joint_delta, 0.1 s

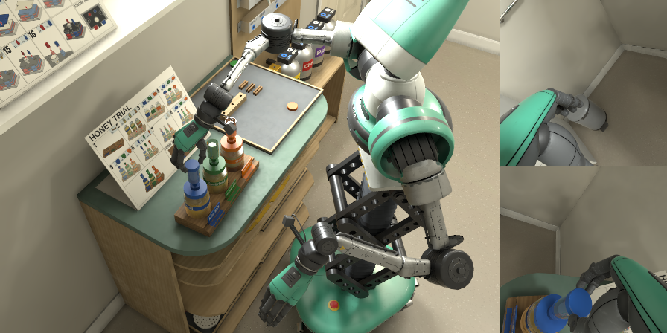R joints 96 18 -93 80 69 -58 43, 577 59 1052, 1 1 -100, 89 46 1, 36, tips 15 21 124, 24 71 125, 6 72 125, -10 43 56, -22 42 51. L joints -24 41 34 132 29 -86 38, 350 455 970, -1 1 -100, -82 -57 0, 96, tips 15 12 123, 21 -106 124, 4 -106 125, -12 -107 122, -28 -104 102. Torso joints 322. Base. Camera 448 1001 2083, -3 -67 -74, -100 5 -1

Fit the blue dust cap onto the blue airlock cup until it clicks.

R492500497499492506504485t501512498i499494499m500493498r500500500l500500500 B500500500
